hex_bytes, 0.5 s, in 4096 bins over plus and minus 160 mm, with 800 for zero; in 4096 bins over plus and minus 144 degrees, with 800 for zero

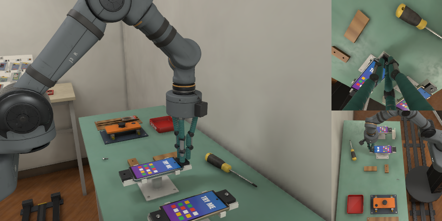R 46 373 658, 0 100 -1, 96 1 27, 14. Base. Camera 1307, -1 33 95, 100 2 0

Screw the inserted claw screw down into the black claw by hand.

8008008007FE802469E52800800800
